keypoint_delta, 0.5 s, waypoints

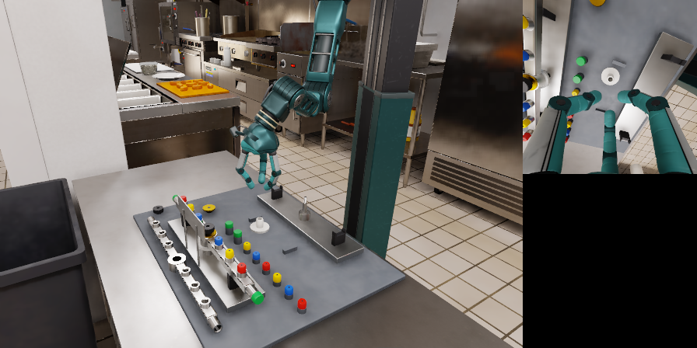R -1 415 873, 0 100 0, 94 0 35, 29, tips 0 -23 153, 20 11 152, -20 12 153. Base. Camera 571, 0 41 91, 100 0 0

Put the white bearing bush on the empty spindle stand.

R500581500496501498504501501t500500500i500500500m499500500 B500500500
